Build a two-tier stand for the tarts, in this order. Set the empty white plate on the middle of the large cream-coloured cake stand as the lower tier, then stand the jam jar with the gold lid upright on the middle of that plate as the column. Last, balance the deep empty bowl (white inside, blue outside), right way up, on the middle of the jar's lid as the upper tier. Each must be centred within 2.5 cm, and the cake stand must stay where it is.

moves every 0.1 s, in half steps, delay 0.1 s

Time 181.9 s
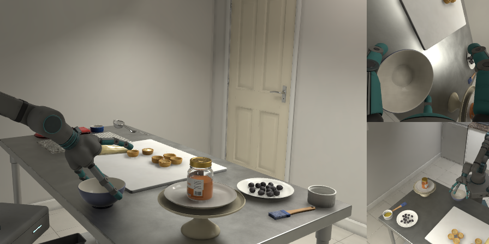C511 R440597550552569550585464462184t500393678i592553678m408554678e320508460

R497508499t500507501i495497501m506496501
R496514501t500514501i490494501m511493501
R497512499i489494500m510494500
Rt500509499i491495499m509495499
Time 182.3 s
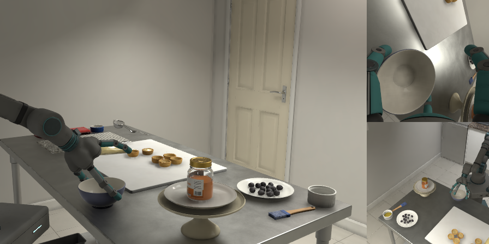C511 R439599550552569550585464462174t500404679i584549680m416548680e321508460

Rt500506499i491495499m498501499
Rt500505500i496498500
Rt500495500i500499500m499500500
Rt500500502i493496502m512493502
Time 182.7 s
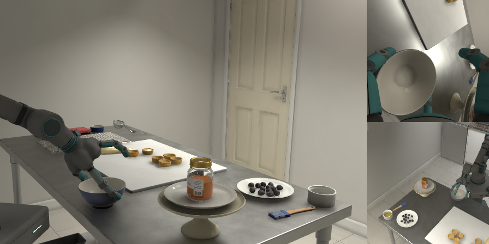C511 R439599550552569550585464462162t500411678i575544679m417548679e321508460

Rt500508503i484490502m521488503
Rt500516503i478487501m525485502
Rt500516502m520485502
Rt500520501i487493499m520481501
